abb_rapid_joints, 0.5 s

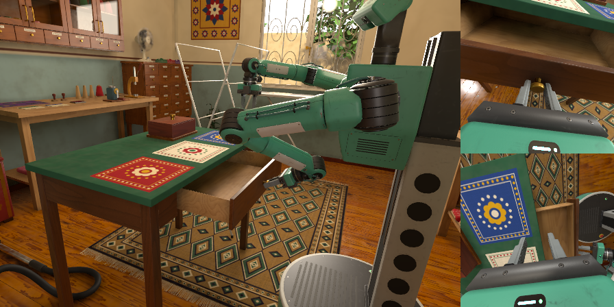R joints 101 49 -92 99 -82 95 -39, 591 -266 962, 0 -1 -100, -100 2 0, 45. L joints 76 -3 -134 123 -165 113 -38, 386 -3 696, 86 0 -50, 0 -100 0, 30. Torso joints 516. Base. Camera 117 1035 1148, 38 -88 -29, -91 -41 4
T_ROB_R: MoveAbsJ [101.3,49.3,-92.0,99.0,-81.8,95.4,-38.7], vmax, fine, tool0;
T_ROB_R: g_MoveTo 45.2;
T_ROB_L: MoveAbsJ [76.4,-3.3,-134.1,123.3,-164.6,112.9,-38.4], vmax, fine, tool0;
T_ROB_L: g_MoveTo 29.7;
Set_torso [516.4];
Set_base [0.0,0.0,0.0];

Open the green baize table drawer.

T_ROB_R: MoveAbsJ [101.3,49.4,-92.0,99.1,-81.8,95.4,-38.6], vmax, fine, tool0;
T_ROB_L: MoveAbsJ [75.2,-4.2,-134.1,124.8,-164.5,114.6,-37.5], vmax, fine, tool0;
T_ROB_L: g_MoveTo 0.4;
Set_base [0.2,0.0,0.0];
